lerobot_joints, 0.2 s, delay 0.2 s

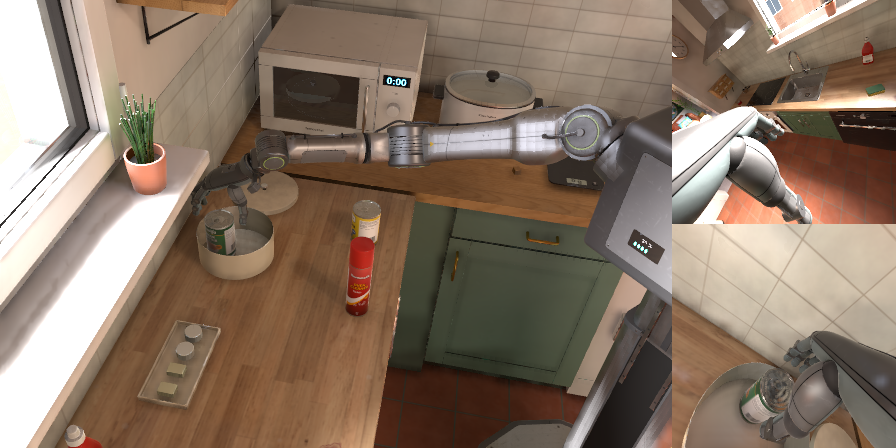R joints 25 59 57 34 -57 30, 646 -843 133, 6 -6 -100, 70 -71 9, 103, tips 18 -1 148, 25 119 148, 4 120 149, -15 113 144, -33 113 127. L joints 23 135 124 119 -55 37, 443 404 599, 0 0 -100, -100 0 0, 114, tips 18 13 147, 25 -124 148, 5 -124 149, -15 -125 145, -33 -123 122. Torso joints 904. Camera 1154 352 1203, -45 -62 -65, -83 56 4
{"right_j1.pos": 24.5, "right_j2.pos": 58.9, "right_j3.pos": 56.9, "right_j4.pos": 33.7, "right_j5.pos": -57.0, "right_j6.pos": 29.7, "right_grip.pos": 90, "right_thumb_x.pos": 18.4, "right_thumb_y.pos": -0.8, "right_thumb_z.pos": 147.8, "right_index_x.pos": 24.7, "right_index_y.pos": 119.3, "right_index_z.pos": 148.2, "right_middle_x.pos": 4.5, "right_middle_y.pos": 120.0, "right_middle_z.pos": 148.5, "right_ring_x.pos": -15.2, "right_ring_y.pos": 112.6, "right_ring_z.pos": 144.4, "right_little_x.pos": -32.6, "right_little_y.pos": 113.1, "right_little_z.pos": 127.3, "left_j1.pos": 22.8, "left_j2.pos": 135.4, "left_j3.pos": 123.9, "left_j4.pos": 119.0, "left_j5.pos": -54.7, "left_j6.pos": 37.1, "left_grip.pos": 100, "left_thumb_x.pos": 17.9, "left_thumb_y.pos": 12.6, "left_thumb_z.pos": 147.0, "left_index_x.pos": 25.1, "left_index_y.pos": -124.1, "left_index_z.pos": 148.4, "left_middle_x.pos": 4.8, "left_middle_y.pos": -124.5, "left_middle_z.pos": 149.1, "left_ring_x.pos": -14.9, "left_ring_y.pos": -125.1, "left_ring_z.pos": 144.7, "left_little_x.pos": -33.4, "left_little_y.pos": -122.9, "left_little_z.pos": 122.4, "t1.pos": 904.1}

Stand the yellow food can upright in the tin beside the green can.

{"right_j1.pos": 10.3, "right_j2.pos": 65.4, "right_j3.pos": 82.3, "right_j4.pos": 29.2, "right_j5.pos": -71.2, "right_j6.pos": 57.1, "right_grip.pos": 85, "right_thumb_x.pos": 18.4, "right_thumb_y.pos": -1.5, "right_thumb_z.pos": 147.7, "right_index_x.pos": 24.7, "right_index_y.pos": 112.3, "right_index_z.pos": 149.2, "right_middle_x.pos": 4.5, "right_middle_y.pos": 113.0, "right_middle_z.pos": 148.6, "right_ring_x.pos": -15.1, "right_ring_y.pos": 113.5, "right_ring_z.pos": 144.2, "right_little_x.pos": -32.7, "right_little_y.pos": 114.4, "right_little_z.pos": 126.9, "left_j1.pos": 22.8, "left_j2.pos": 135.4, "left_j3.pos": 123.9, "left_j4.pos": 119.0, "left_j5.pos": -54.7, "left_j6.pos": 37.1, "left_grip.pos": 100, "left_thumb_x.pos": 17.9, "left_thumb_y.pos": 12.6, "left_thumb_z.pos": 147.0, "left_index_x.pos": 25.1, "left_index_y.pos": -124.1, "left_index_z.pos": 148.4, "left_middle_x.pos": 4.8, "left_middle_y.pos": -124.5, "left_middle_z.pos": 149.1, "left_ring_x.pos": -14.9, "left_ring_y.pos": -125.1, "left_ring_z.pos": 144.7, "left_little_x.pos": -33.4, "left_little_y.pos": -122.9, "left_little_z.pos": 122.4, "t1.pos": 904.1}
